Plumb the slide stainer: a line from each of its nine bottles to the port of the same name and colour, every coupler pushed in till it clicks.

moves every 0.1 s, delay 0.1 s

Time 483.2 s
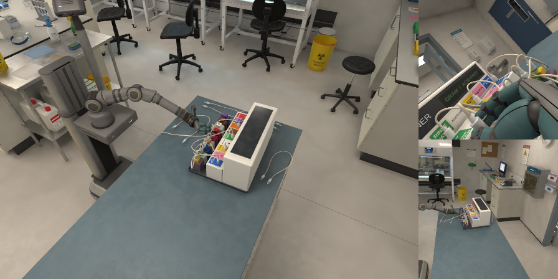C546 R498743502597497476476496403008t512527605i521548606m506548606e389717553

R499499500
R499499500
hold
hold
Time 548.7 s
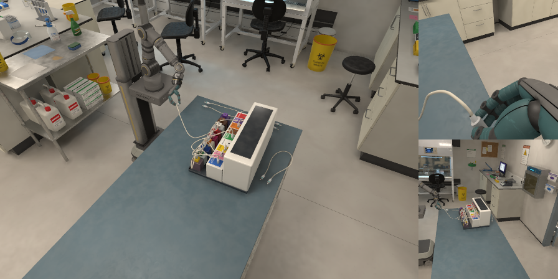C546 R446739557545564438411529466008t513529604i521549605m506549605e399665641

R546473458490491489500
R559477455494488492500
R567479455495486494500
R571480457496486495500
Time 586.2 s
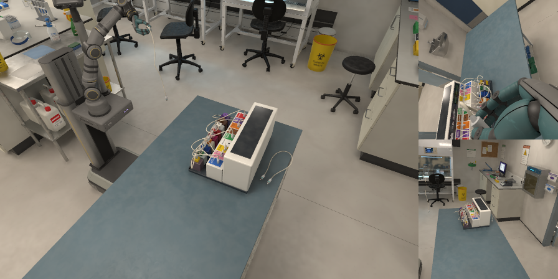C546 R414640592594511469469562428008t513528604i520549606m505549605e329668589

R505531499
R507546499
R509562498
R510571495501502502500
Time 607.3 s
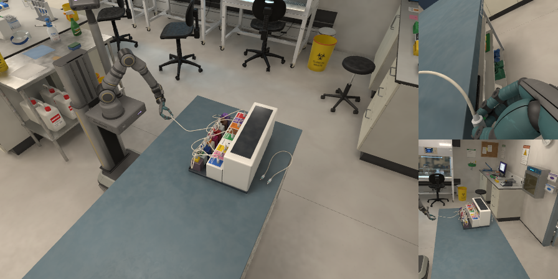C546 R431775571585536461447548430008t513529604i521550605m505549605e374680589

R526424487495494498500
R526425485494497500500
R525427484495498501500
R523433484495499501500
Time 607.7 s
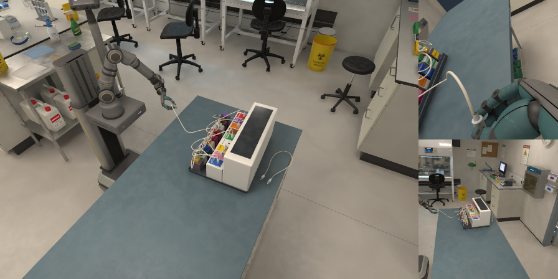C546 R438754569589531467455548424008t513529604i521550605m505549605e360671582

R519445486496500501500
R514460490497500501500
R508477494
R504489497
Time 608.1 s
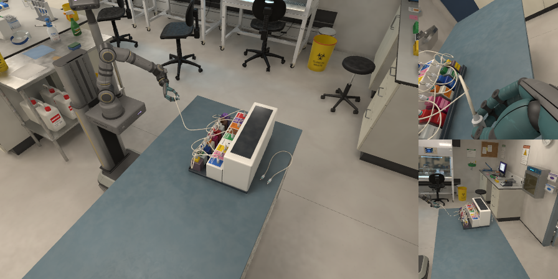C546 R446732564589531466455543422008t513529604i521550605m505549605e354668578

hold
hold
R500500499
hold
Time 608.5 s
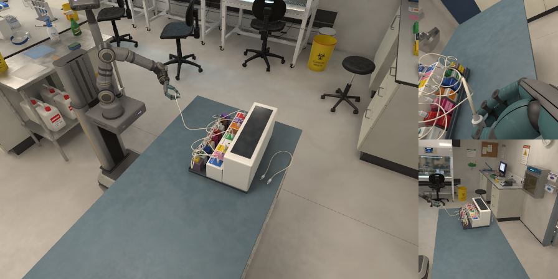C546 R447730563589531466455542421008t513529604i521550605m505549605e353668578

hold
B501500500
B509502500
B524505501
B540509501
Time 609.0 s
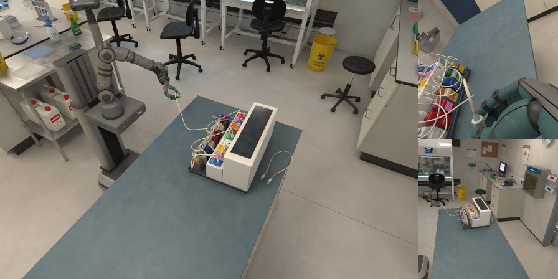C546 R447729563589531466455542421008t513529604i521550605m505549605e354668578

B548510501
B545510501
B532507501
B515503500
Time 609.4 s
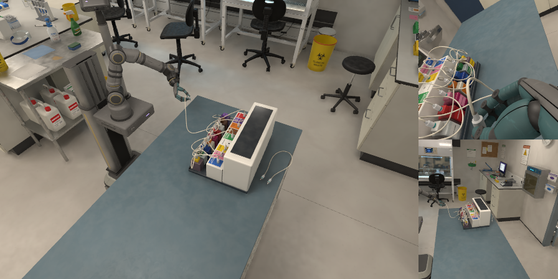C546 R465730558589531466455542421008t513529604i521550605m505549605e370668573

hold
hold
hold
hold
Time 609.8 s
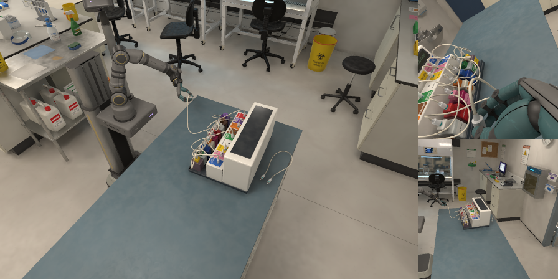C546 R467729557589531466455542421008t513529604i521550605m505549605e374668571

hold
hold
R501499498
R506498492500499500500
R514495484500499499500i497491497m500493497
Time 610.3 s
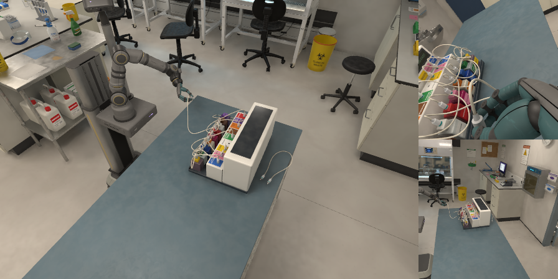C546 R468730557589531466455542421008t513529604i521550605m505549605e374668572

R528491471499497499500
R539486458499496498500
R547483445498496499500
R549480437497496501500
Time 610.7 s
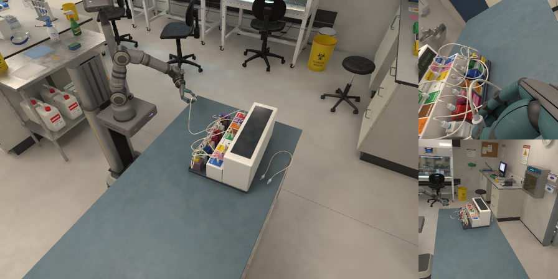C546 R475727550590530468458542420008t513529604i519550605m506549605e377668571

R548479432496497503500
R546479428495497505500
R544479427495498506500
R542480426494497506500
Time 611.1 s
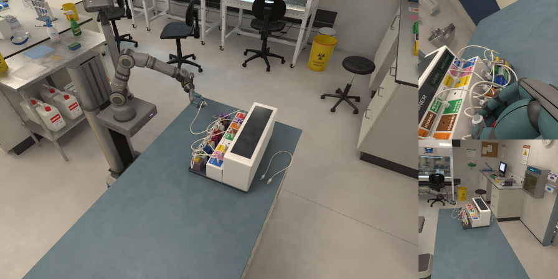C546 R490721530590531470459538417008t513529604i519550605m506549605e385672567

R540484426491495507500
R537490426487492508500
R534498426483489511500
R531505428479486512500
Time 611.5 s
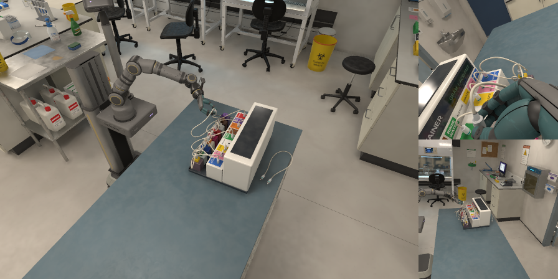C546 R504716507589536471461528412008t513529604i519550605m506549605e396679560

R529514434479486512500
R527522443481487510500
R524531458487491507500
R521538472492494504500
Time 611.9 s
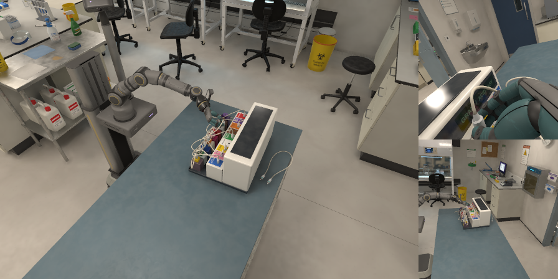C546 R513720486587542476472504404008t513529604i519550605m506548605e406690550

R516539484
R512536491498499500500
R507527495
R504519497
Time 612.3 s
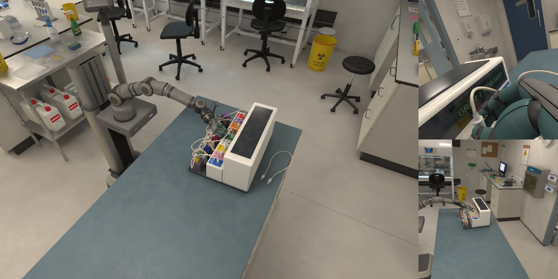C546 R519730479587544477477496403008t513529604i519550605m506549605e412702545

hold
Rt500514495i500492497
Rt501515495
hold
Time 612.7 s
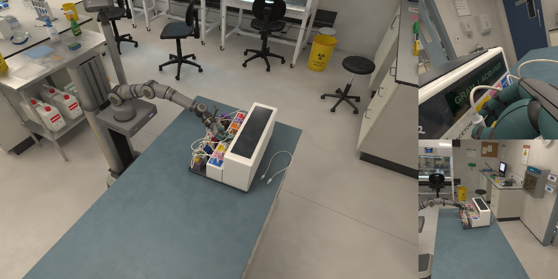C546 R520736478587543477476495403008t513529604i519550605m506549605e413706545

hold
hold
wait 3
R499501500
R499503500501500500500
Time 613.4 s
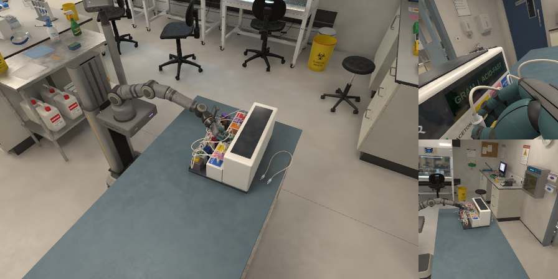C546 R520736478587543477476496403008t513529604i520549605m506549605e414706545

R499505500
R499506500501500499500
R499507499501500499500
R499507500
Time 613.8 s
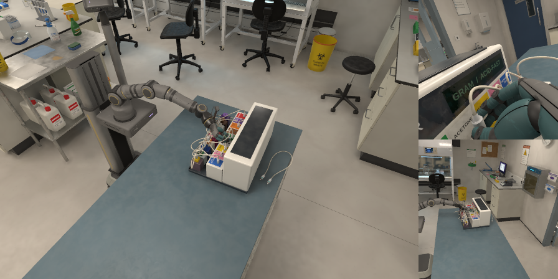C546 R520738479587543477476496403008t513529604i520549605m506549605e414706545

R499508500501500500500
R499508500
R499507499
R499506499
